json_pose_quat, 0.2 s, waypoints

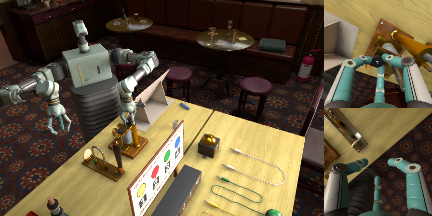R 465 -300 210, 33 -6 -94, -62 -77 -16, 53, tips 0 -34 146, 30 17 147, -30 17 146. L 545 76 167, 0 0 -100, 100 -7 0, 22, tips 0 19 145, 11 -16 144, -19 -1 144. Base. Camera 1636 -291 1085, -71 38 -59, 49 87 -3
{"right": {"position": [0.465, -0.300, 0.210], "rotation": [0.026, -0.925, 0.341, -0.166], "gripper": 0.053, "thumb": [0.000, -0.034, 0.146], "index": [0.030, 0.017, 0.147], "middle": [-0.030, 0.017, 0.146]}, "left": {"position": [0.545, 0.076, 0.167], "rotation": [0.003, -0.732, -0.681, 0.000], "gripper": 0.022, "thumb": [0.000, 0.019, 0.145], "index": [0.011, -0.016, 0.144], "middle": [-0.019, -0.001, 0.144]}, "base": [0.000, 0.000, 0.000]}

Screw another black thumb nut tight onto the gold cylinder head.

{"left": {"position": [0.544, 0.074, 0.169], "rotation": [0.000, -0.820, -0.573, 0.003], "gripper": 0.005, "thumb": [0.000, -0.002, 0.134], "index": [-0.005, 0.011, 0.127], "middle": [0.012, -0.001, 0.128]}}
